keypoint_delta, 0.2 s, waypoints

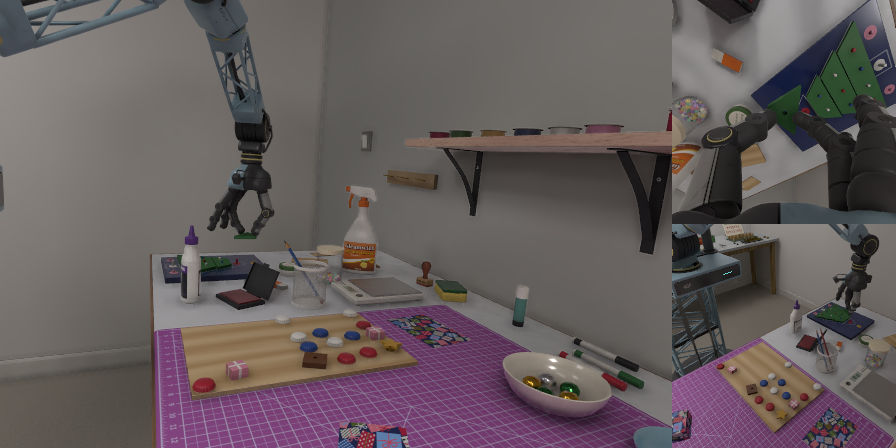R -233 204 1175, 0 100 -1, -97 0 26, 21, tips 0 -22 176, 30 98 175, 0 22 178, -30 94 176. Camera 344, 1 15 99, 100 -7 0

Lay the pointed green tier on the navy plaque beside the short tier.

R466548543485501521515501483t500510496i500500500m500483494r500500500
